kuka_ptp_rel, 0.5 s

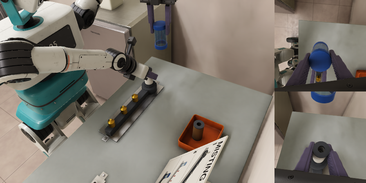R joints 119 -7 -121 95 -58 16 -1, 381 241 79, 7 67 -74, 100 -10 0, 33. L joints -17 124 37 106 126 -95 135, 376 339 235, 0 0 -100, 98 20 0, 51. Torso joints 308. Base. Camera 797 -348 695, -46 54 -70, 82 56 -10

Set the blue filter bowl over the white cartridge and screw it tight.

R: PTP_REL {A1 1.30, A2 1.04, A3 1.05, A4 0.98, A5 0.43, A6 0.47, A7 0.25}
R: GRIP(23.5)
L: PTP_REL {A1 0.31, A2 0.03, A3 0.09, A4 0.32, A5 0.11, A6 -0.09, A7 0.33}
L: GRIP(41.7)
